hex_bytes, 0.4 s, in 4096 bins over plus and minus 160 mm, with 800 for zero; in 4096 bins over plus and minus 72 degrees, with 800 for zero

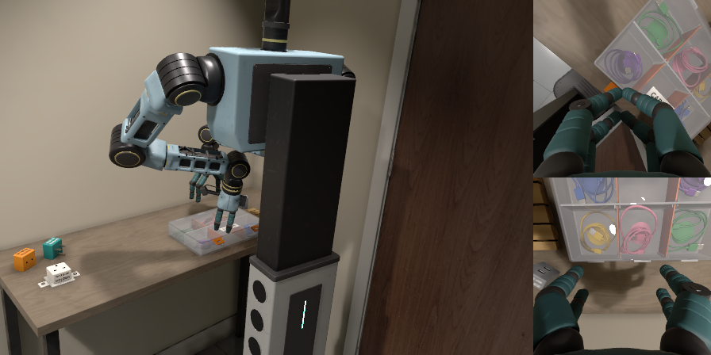R -159 597 1508, 1 100 0, -72 1 -70, 99, tips 19 -58 131, 19 58 131, -19 58 131, -19 -58 131. L -86 613 1281, -15 98 16, 4 -16 99, 0, tips 19 7 131, 19 -6 131, -19 -8 131, -19 5 131. Base. Camera 1465, 3 33 95, 100 -8 0

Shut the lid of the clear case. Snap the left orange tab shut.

75392F82680E8017F31BF80080080080080080080080080080080080078F71B7CA8047F6AABFFF8008127FE8007F37FE8007EF7FB80080D7FD800800800
